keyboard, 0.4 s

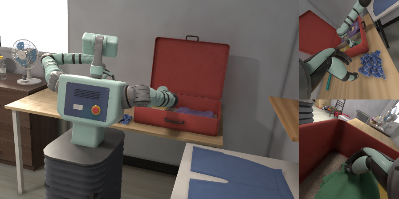R 27 710 1822, -8 95 -32, -95 2 31, 1, tips 14 37 102, 17 51 105, 3 50 105. L -237 505 1800, 0 100 0, -96 0 -27, 37, tips 12 -14 104, 17 -64 105, 3 -64 105. Base. Camera 748, 2 31 95, 100 -8 0

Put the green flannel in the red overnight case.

R> d5 f1 s1 z20 thumb -2 -31 9 index 1 20 6 middle -1 13 4
